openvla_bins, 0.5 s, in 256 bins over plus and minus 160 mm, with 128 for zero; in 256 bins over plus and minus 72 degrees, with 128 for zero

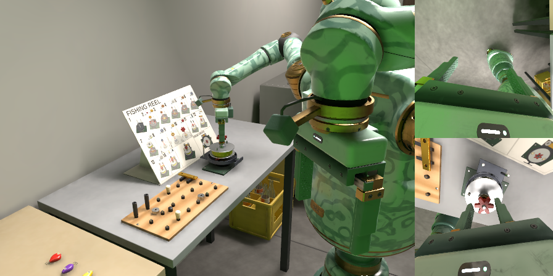R 56 -10 1439, 3 92 38, 0 -38 92, 47. L 152 95 464, 4 92 38, -29 -35 89, 110. Base. Camera 670, -4 -92 -38

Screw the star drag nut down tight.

127 128 128 124 34 88 109 128 128 128 128 128 128 255 128 128 128
